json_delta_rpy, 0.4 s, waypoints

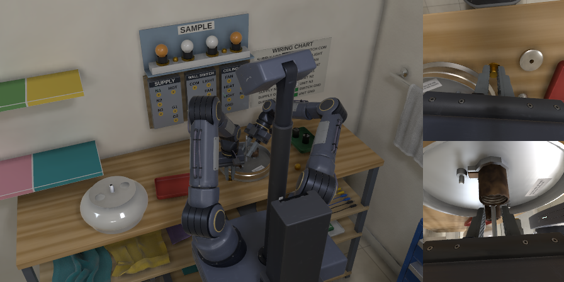R 518 -149 925, -28 66 -70, -92 -38 0, 28. L 399 -22 919, 0 0 -100, 16 99 0, 13. Base. Camera -819 460 2042, 77 -26 -58, -34 -94 -3

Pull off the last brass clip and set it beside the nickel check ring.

{"right": {"position": {"x": 14.0, "y": -33.1, "z": 46.2}, "rotation": {"roll": 0.0, "pitch": 0.0, "yaw": -1.1}}, "left": {"position": {"x": -5.6, "y": 7.6, "z": -41.1}, "rotation": {"roll": 0.1, "pitch": 0.1, "yaw": 0.1}, "grip": 0.00}, "base": {"forward": -0.1, "left": 0.0, "turn_left": 0.0}}
